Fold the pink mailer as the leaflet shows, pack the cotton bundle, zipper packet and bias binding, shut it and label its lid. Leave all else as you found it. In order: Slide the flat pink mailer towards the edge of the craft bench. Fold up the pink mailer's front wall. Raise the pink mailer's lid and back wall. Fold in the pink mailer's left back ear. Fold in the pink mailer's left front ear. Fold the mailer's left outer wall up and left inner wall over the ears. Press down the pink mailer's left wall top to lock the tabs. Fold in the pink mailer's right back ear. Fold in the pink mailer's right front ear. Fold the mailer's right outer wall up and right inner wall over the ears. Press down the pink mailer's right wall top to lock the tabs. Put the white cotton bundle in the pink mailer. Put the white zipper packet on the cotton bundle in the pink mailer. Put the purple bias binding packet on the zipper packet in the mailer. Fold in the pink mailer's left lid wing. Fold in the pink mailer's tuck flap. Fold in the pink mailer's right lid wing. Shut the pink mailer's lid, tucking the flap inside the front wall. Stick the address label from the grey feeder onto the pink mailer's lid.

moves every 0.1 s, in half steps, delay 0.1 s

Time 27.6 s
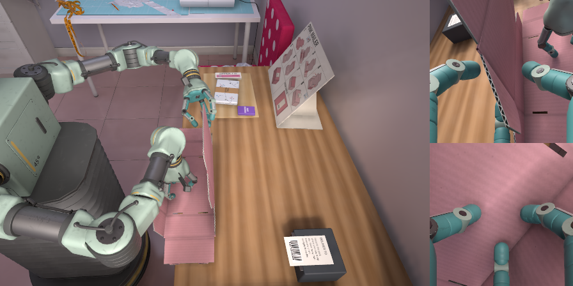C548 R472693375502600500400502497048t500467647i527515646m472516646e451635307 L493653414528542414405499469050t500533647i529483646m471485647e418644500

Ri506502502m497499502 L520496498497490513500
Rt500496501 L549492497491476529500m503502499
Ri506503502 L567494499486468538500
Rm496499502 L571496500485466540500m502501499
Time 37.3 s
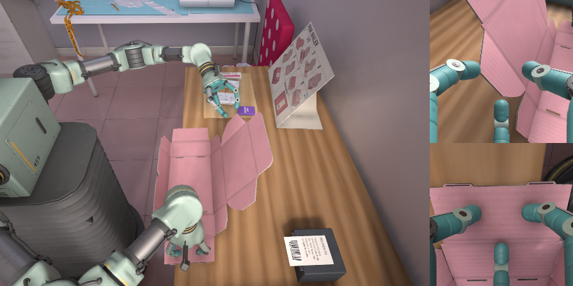C548 R484693326500600500412500547050t500468647i529516646m471517647e436635274 L513654429541542419431456442050t500533646i529483646m471483646e423642496

L501500498
R497524497t500496501i494506501 L500512506503496515500
R496508499 L497534516510488540500
R497492510500496500500m500498500 L494550526516482561500
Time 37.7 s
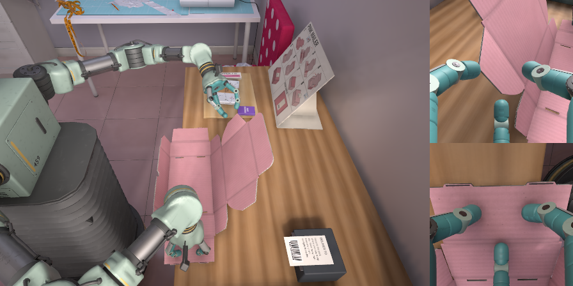C548 R484693325500600500412500547050t500467647i528516647m471517647e436635274 L513655430540545420434453441050t500533646i529483646m471483646e423641496

R497482531500488500500 L491556532521478568500
R498474564501476498500i498503501m500499500 L486554535521476568500
R498474592501466498500t500502500i503497500m500501500 L485554537523472566500
R498480614500456497500t500503499i505495499 L486554535525470566500
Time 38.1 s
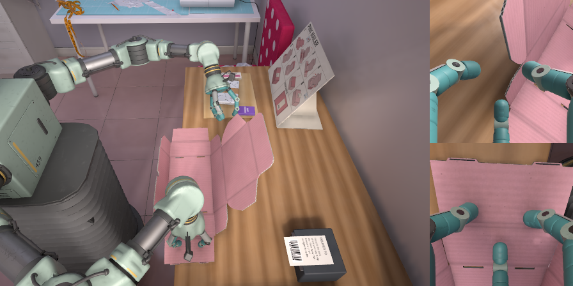C548 R485690333499600500408499538051t500464647i523522648m471515647e438633277 L512667436526568432467440427050t500533646i529483646m471483646e427634492

R500484621498454499500i505495499 L488558529528468563500
R501488619500454500500 L493554515527472552500
R500490615500454500500 L495552496520480535500
R501502601501462498500 L499548476510490519500
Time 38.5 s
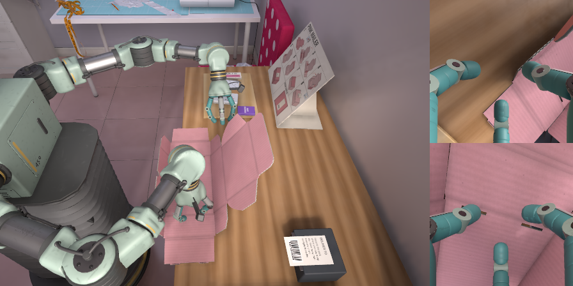C548 R485688355500600500401500510050t500467647i528517647m471516647e446630293 L510678441508585447504447415050t500533646i529483646m471483646e433629482

R502524578501478498500 L500546460
R504538548 L500536460502498501500
R502536523 L499518473
R500526506
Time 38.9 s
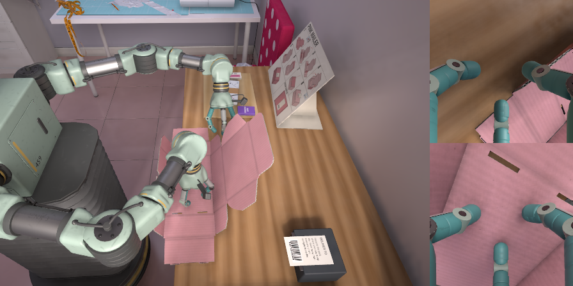C548 R486692368500600500400500496050t500467647i528517647m471516647e450631306 L511686436505586450510450414050t500533646i529483646m471483646e437632476

R498526499
R498530499
hold
hold
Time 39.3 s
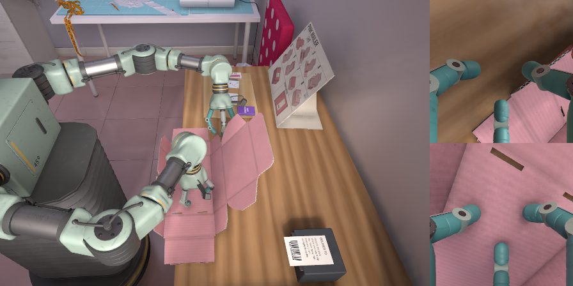C548 R486693369501600500400501497050t500467646i530517646m472516646e451633307 L510686435506587450510450414050t500533646i529483646m471483646e437632475

hold
Ri498499502
Rm499500502
Rt500499501 L501500498
hold
Rm498500502
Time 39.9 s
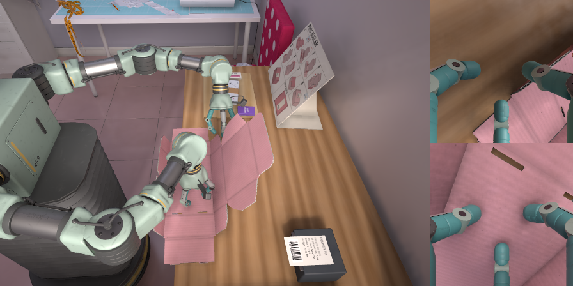C548 R486693369500600500400500497050t500467646i530517646m472517646e451633308 L510686435505586450510450414050t500533646i529483646m471483646e438632475

Rt500499501
Ri497498502
R497530497
Rm497500502 L494512495
L483534486
Rm497500502 L466538484499492507500
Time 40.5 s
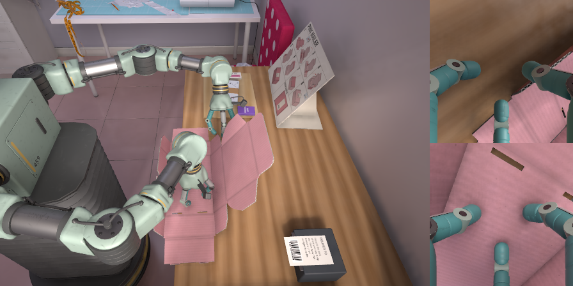C548 R486693369500600500400500497050t500467647i529517646m472516646e451632308 L510688434506587450510450414050t500533646i529483646m471483646e438633475

Rt500499501i497498502 L451514490494478519500
L441484492488472524500
Rt500498501 L436470483482478519500
Rm496500502 L443470468477490502500
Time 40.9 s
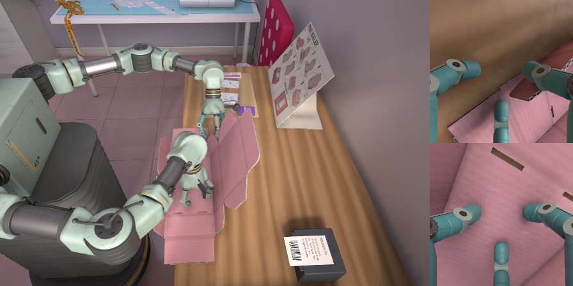C548 R486693369500600500400500497050t500467647i529517647m472516647e451632308 L501690432503585447526448419050t500533646i529484646m471483646e433635483

Ri496498501 L456478453473500482500
L470486446476496472500
L478492445484484473500
Rt500498500 L484496447491468482500t500502501
